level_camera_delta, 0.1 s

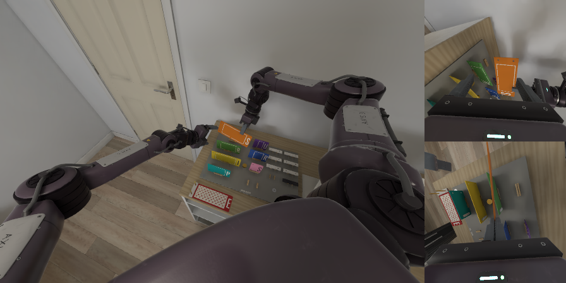R 162 559 505, -20 97 -15, 52 24 82, 1. L -7 563 483, 62 55 56, 48 -83 29, 96. Base. Head -26 51. Camera 754, 0 79 62, 100 0 0

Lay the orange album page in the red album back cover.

R492498453484517515499 L543499483 B500500500
